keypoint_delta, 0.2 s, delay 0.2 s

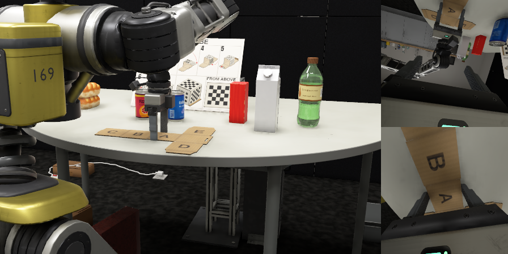R -90 324 1208, 0 100 0, 27 0 96, 79. L -224 121 1248, 90 34 -25, 27 0 96, 104. Base. Camera 338, 0 25 97, 100 -1 0

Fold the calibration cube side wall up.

R535492490445491535435491499 L500500500 B500500500
